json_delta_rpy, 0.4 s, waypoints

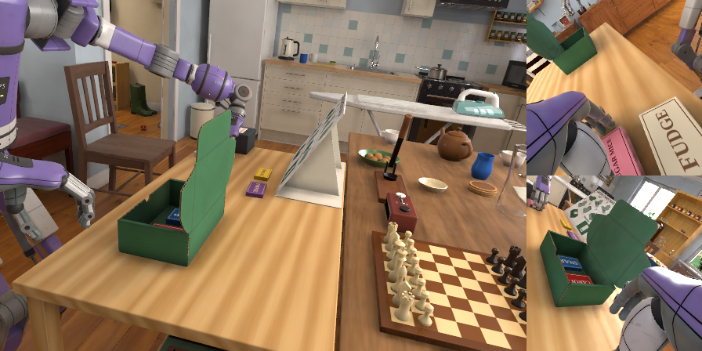R 462 -284 913, 18 20 -96, 64 72 27, 52, tips 15 13 125, 21 80 125, 4 80 125, -13 81 122. L 447 483 799, 0 -1 -100, -12 99 -1, 90, tips 15 5 125, 21 -101 126, 4 -99 125, -12 -98 121. Base. Camera 879 -705 1230, -22 91 -36, 96 27 11

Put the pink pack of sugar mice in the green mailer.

{"right": {"position": {"x": -0.1, "y": 0.0, "z": 0.2}, "thumb": {"thumb_x": 0.1, "thumb_y": -0.1, "thumb_z": 0.0}, "index": {"index_x": 0.0, "index_y": -0.2, "index_z": -0.1}, "middle": {"middle_x": 0.0, "middle_y": -0.7, "middle_z": 0.0}, "ring": {"ring_x": 0.0, "ring_y": -0.4, "ring_z": 0.0}}, "left": {"position": {"x": 0.0, "y": 0.1, "z": -3.0}, "rotation": {"roll": 0.2, "pitch": 0.0, "yaw": 0.0}, "grip": 0.85, "thumb": {"thumb_x": 0.0, "thumb_y": -5.4, "thumb_z": -0.1}, "index": {"index_x": 0.0, "index_y": 2.8, "index_z": -0.1}, "middle": {"middle_x": 0.0, "middle_y": 3.5, "middle_z": 0.0}, "ring": {"ring_x": -0.1, "ring_y": 2.3, "ring_z": 0.0}}, "base": {"forward": 0.0, "left": -0.2, "turn_left": 0.0}}
